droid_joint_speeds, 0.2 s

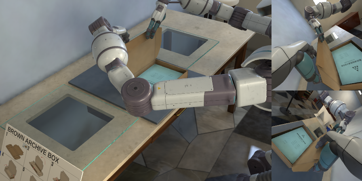R joints 103 35 -52 79 99 -84 -70, 844 -127 274, 28 9 -96, -24 97 2, 76, tips 15 14 152, 30 98 155, 11 121 154. L joints 109 41 -66 77 112 -64 -49, 868 132 283, 13 -23 -96, -21 94 -25, 84, tips 17 -4 152, 30 -108 155, 6 -109 155. Torso joints 402. Base. Camera -171 1246 1102, 53 -62 -59, -78 -63 -4

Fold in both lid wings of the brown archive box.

[-0.11, 0.12, 0.03, 0.38, -0.25, 0.40, 0.77, 0.55, 0.001, -0.022, 0.006, 0.003, 0.014, 0.002, 0.001, 0.008, 0.002, 0.03, 0.19, -0.15, 0.50, -0.50, 0.50, 0.94, 0.40, 0.008, -0.001, 0.003, 0.000, 0.000, 0.000, 0.000, 0.000, 0.000, -0.001, 0.000, 0.000, 0.00]
